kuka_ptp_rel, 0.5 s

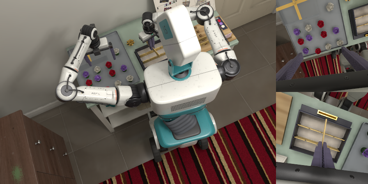R joints 100 1 -101 76 -75 84 53, 444 48 107, -6 -2 -100, -33 94 0, 2. L joints -8 117 27 115 122 -93 35, 344 356 270, 0 0 -100, 0 -100 0, 128. Torso joints 280. Base. Camera -426 207 1461, 40 0 -92, -24 -96 -11

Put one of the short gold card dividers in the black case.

R: PTP_REL {A1 -2.45, A2 -5.84, A3 -1.06, A4 -6.05, A5 0.10, A6 -1.82, A7 8.98}
R: GRIP(0.4)
